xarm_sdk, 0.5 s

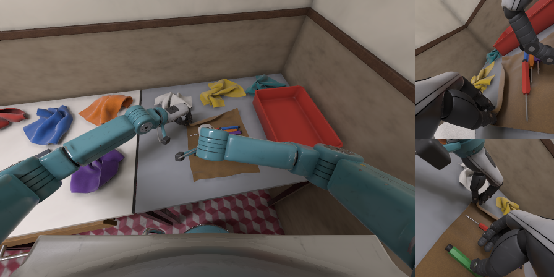R 435 5 47, 1 -3 -100, 100 7 1, 25, tips 15 27 125, 21 67 125, 4 67 125. L 565 83 31, 26 -23 -94, -70 63 -35, 0, tips 16 -40 125, 23 -53 126, 4 -49 126. Base. Head 0 57. Camera 143 0 554, 54 0 -84, 0 -100 0
right.set_servo_cartesian([434.6, 5.1, 46.9, 179.7, 1.8, 94.1])
right.set_gripper_position(223)
right.move_thumb(14.7, 26.7, 124.5)
right.move_index(20.9, 66.8, 125.3)
right.move_middle(3.9, 66.9, 125.5)
left.set_servo_cartesian([565.4, 83.1, 30.7, -159.8, 0.2, -132.0])
left.set_gripper_position(0)
left.move_thumb(16.0, -39.5, 125.4)
left.move_index(22.6, -52.8, 126.4)
left.move_middle(3.9, -48.8, 126.2)
base.move(0.0, 0.0, 0.0)
head.move(0.0, 57.3)

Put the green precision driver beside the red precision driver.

right.set_servo_cartesian([423.4, 6.8, 39.1, 179.8, 1.9, 94.1])
right.set_gripper_position(225)
right.move_thumb(14.9, 26.5, 124.5)
right.move_index(20.9, 66.3, 126.0)
right.move_middle(3.9, 67.0, 125.4)
left.set_servo_cartesian([565.4, 83.2, 30.4, -159.8, 0.2, -132.0])
left.move_thumb(16.0, -54.6, 120.4)
left.move_index(19.8, -40.1, 121.3)
left.move_middle(4.9, -43.9, 123.9)
base.move(0.0, -0.1, 0.0)
